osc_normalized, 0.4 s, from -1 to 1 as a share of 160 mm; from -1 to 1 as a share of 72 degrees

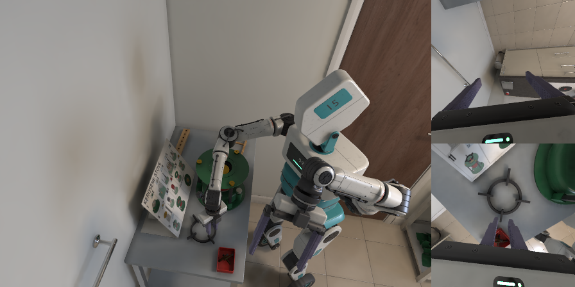R 539 -50 107, -1 0 -100, -98 -18 1, 29. L 551 342 618, 48 28 -83, -76 60 -24, 128. Base. Camera 878 569 1398, -33 -62 -71, -90 44 4

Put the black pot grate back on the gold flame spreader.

[0.011, 0.013, -0.226, -0.001, -0.001, -0.009, 0.54, 0.000, 0.000, 0.000, 0.000, 0.000, 0.000, -1.00, 0.000, 0.000, 0.000]
